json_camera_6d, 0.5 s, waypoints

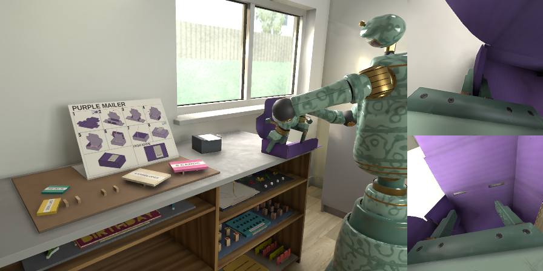R 507 39 1569, -20 96 19, 64 28 -72, 88. L 348 74 1457, -32 76 56, 75 -15 64, 9. Base. Camera 440, 1 -97 -23
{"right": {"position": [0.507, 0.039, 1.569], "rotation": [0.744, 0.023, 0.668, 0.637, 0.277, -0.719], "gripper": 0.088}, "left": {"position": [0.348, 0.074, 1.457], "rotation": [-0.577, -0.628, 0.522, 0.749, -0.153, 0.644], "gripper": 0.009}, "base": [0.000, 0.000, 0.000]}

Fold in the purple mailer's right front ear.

{"right": {"position": [0.574, -0.023, 1.575], "rotation": [0.736, 0.047, 0.676, 0.640, 0.277, -0.716], "gripper": 0.088}, "left": {"position": [0.349, 0.079, 1.459], "rotation": [-0.575, -0.626, 0.527, 0.753, -0.154, 0.640], "gripper": 0.000}, "base": [0.000, 0.000, 0.000]}
